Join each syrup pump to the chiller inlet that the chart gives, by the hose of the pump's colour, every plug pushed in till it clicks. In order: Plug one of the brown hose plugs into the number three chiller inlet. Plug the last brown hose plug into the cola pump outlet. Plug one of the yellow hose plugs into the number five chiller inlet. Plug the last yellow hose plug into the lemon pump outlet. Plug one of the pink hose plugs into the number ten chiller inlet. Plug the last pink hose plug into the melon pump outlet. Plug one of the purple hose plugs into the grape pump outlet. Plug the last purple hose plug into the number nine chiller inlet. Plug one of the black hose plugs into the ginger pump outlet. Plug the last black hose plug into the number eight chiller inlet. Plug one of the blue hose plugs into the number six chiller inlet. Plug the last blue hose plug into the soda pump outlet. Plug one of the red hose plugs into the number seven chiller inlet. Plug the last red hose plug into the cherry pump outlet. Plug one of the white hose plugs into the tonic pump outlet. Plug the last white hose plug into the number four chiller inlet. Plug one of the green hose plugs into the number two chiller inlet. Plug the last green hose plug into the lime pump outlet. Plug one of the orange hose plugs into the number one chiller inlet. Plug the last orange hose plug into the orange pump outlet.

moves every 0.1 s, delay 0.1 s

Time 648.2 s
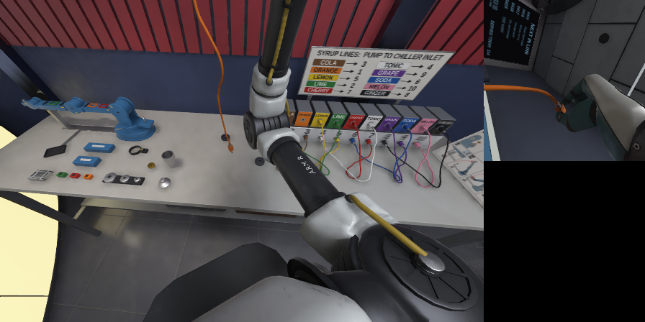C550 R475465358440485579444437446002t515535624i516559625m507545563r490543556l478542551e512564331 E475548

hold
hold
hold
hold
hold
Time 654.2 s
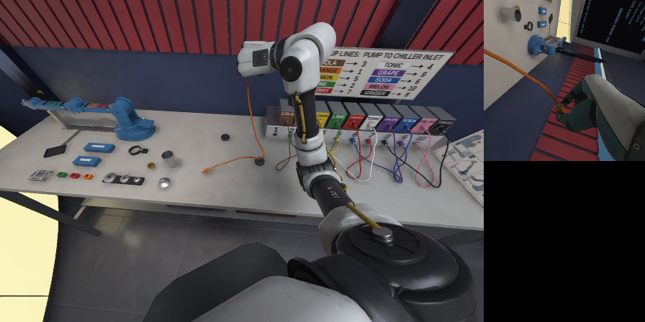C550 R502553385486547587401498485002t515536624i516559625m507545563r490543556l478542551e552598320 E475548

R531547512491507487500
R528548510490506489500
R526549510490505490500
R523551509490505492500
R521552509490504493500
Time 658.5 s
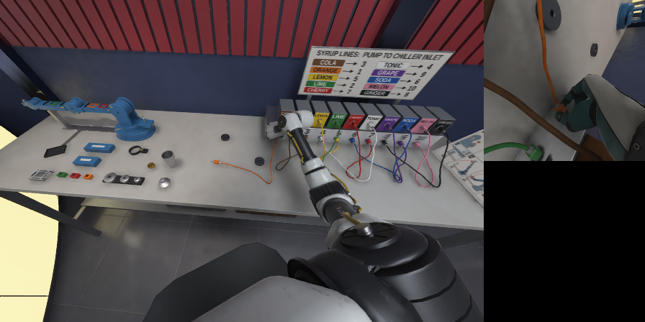C550 R543641410523575562403526504002t516536624i516559625m507545563r490543556l478542551e563611305 E475548

R502498505498493500500
R502498506498494500500
R502498507499495500500
R502498507500495500500
hold
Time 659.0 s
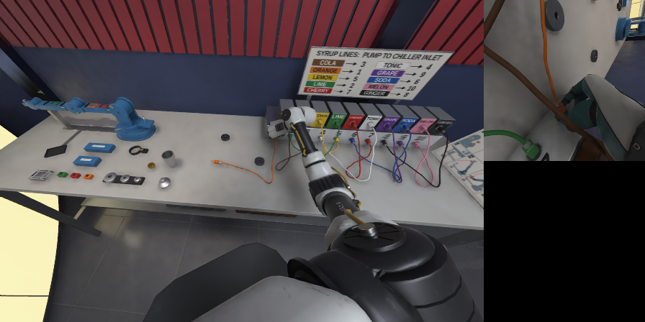C550 R544641412515578561404525492001t518536624i516559625m507545563r490543556l478542551e563607310 E475548

hold
hold
R500498507500499500500t500533483i507465480
R499498509500497500500
R499498510500496500500
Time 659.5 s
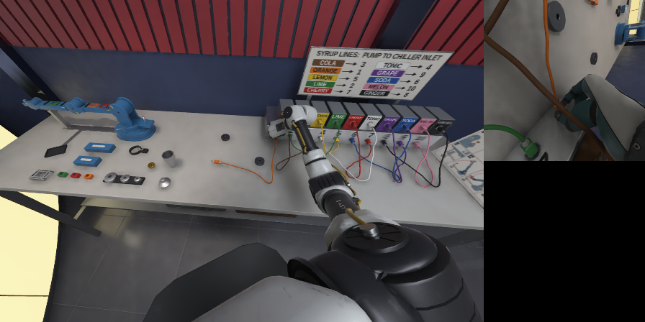C550 R544641412512579560404524487001t519537624i516559625m507545563r490543556l478542551e563606311 E475548

R500498510500496500500t501534483
R501498510500496500500
R501498508500496500500
R501498508500496499500
R501498508500497499500
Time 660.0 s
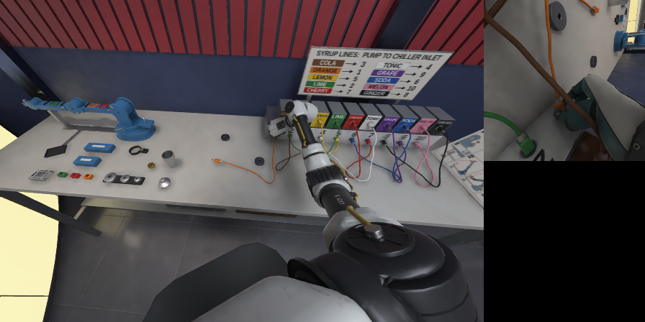C550 R544641414508580560405524481000t522538623i516560625m507545563r490543556l478542551e560603315 E475548

hold
hold
hold
hold
hold
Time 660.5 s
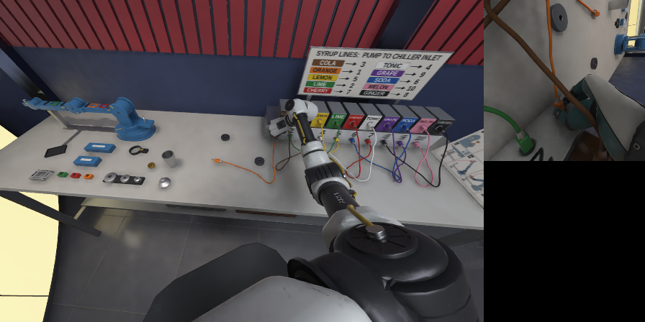C550 R544640414506580559406524477000t523539623i516560625m507545563r490543556l478542551e559601316 E475548

hold
hold
hold
hold
hold
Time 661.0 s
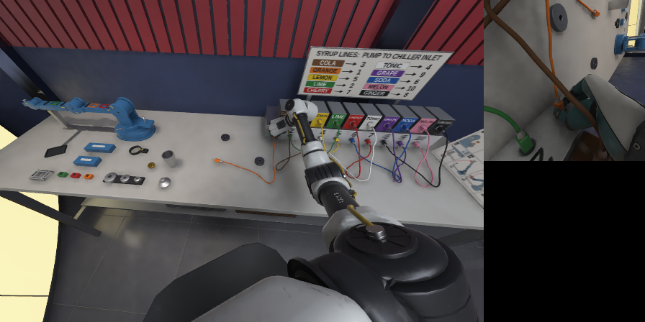C550 R544640414506580559406524477000t523539623i516560625m507545563r490543556l478542551e559601316 E475548

hold
hold
hold
hold
hold
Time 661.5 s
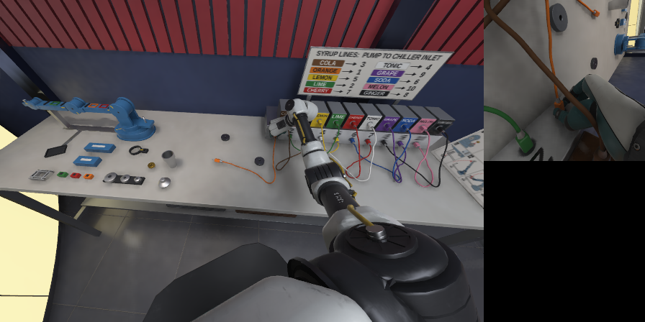C550 R544640415506580559406524477000t523539623i516560625m507545563r490543556l478542551e559601316 E475548

hold
hold
hold
hold
hold
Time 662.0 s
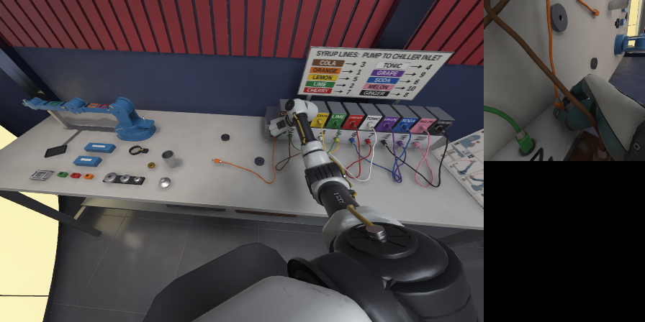C550 R544640415506580559406524477000t523539623i516560625m507545563r490543556l478542551e559601316 E475548

hold
hold
hold
hold
hold
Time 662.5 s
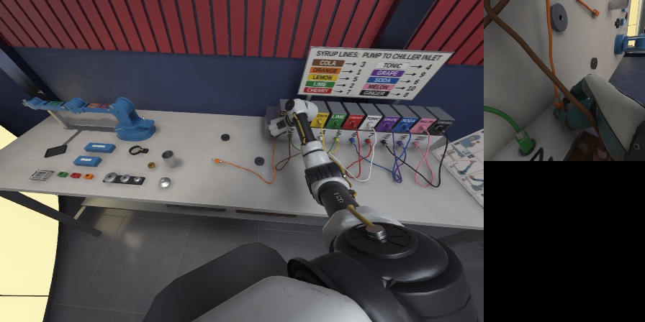C550 R544640415506580559406524477000t523539623i516560625m507545563r490543556l478542551e559601316 E475548

hold
hold
hold
hold
hold
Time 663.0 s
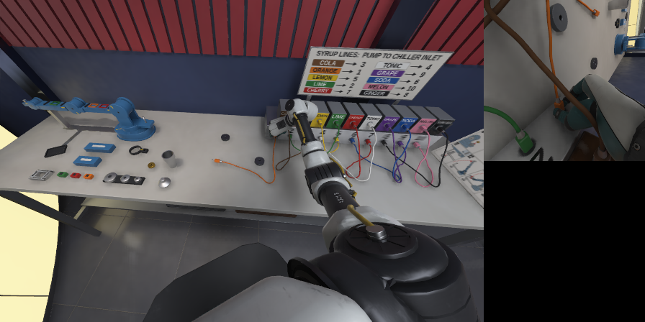C550 R544640415506580559406524477000t523539623i516560625m507545563r490543556l478542551e559601316 E475548

hold
hold
hold
hold
hold
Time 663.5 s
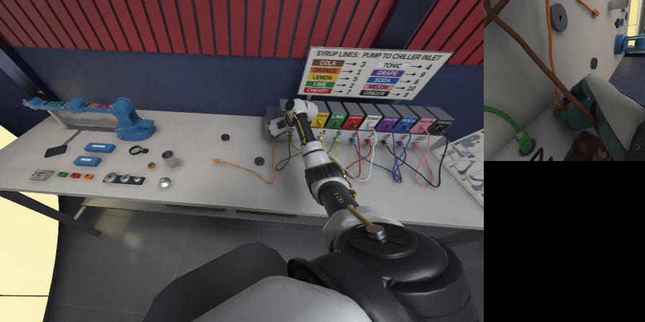C550 R544640415506580559406524477000t523539623i516560625m507545563r490543556l478542551e559601316 E475548

hold
hold
hold
hold
hold
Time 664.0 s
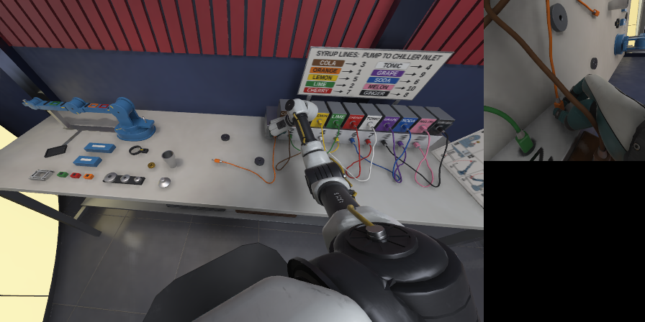C550 R544640415506580559406524477000t523539623i516560625m507545563r490543556l478542551e559601316 E475548

hold
R499499505504508500500t498517493i503480492
R497500502506516500500t499500500i500499500
R496500499507520500500t500498500i500502500
R495500497506519500500t500496500i500504500
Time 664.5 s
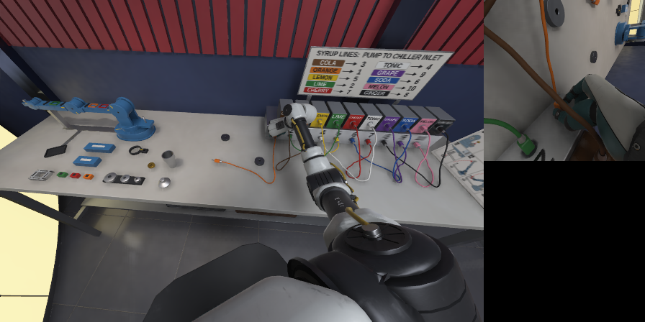C550 R544640414514578561404525491002t523537624i515562626m507545563r490543556l478542551e561605313 E475548

R496500497504513500500t498492500i500507500m500500502r500499502l500499501
R496498497t494491500i499508500m500501504r500496503l500500503
R497493495t493492501i499507500m500500505r500499505l500499504
R496486491t495497501m499500506r500499504l501497504
R494477485i500498500m499499503r500501505l501498505
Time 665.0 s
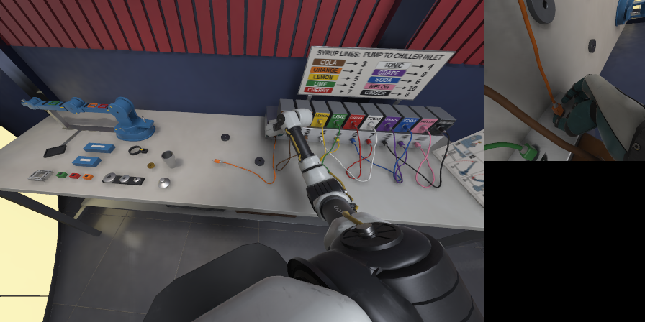C550 R542639412524575562403525506018t517526624i515571625m507545568r490541560l478541555e561610306 E475548

R490469482500499499500t499501500m500498505
R484457484499494494500i500496500m500499504r500500502
R478446490499487489500r500500502l500500501
R472441498501482489500
R467444503502478493500r500499501
